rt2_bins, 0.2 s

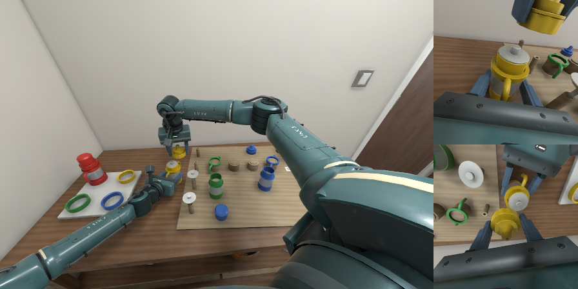R 594 -197 970, 18 -7 -98, 35 94 0, 57. L 593 -158 865, 63 -72 -30, -76 -66 -1, 57. Base. Head -35 34. Camera 102 -50 1335, 68 -47 -56, -57 -82 0

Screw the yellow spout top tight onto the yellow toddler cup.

0 126 152 120 129 127 137 146 128 128 128 128 128 128 145 128 128 128 128 128
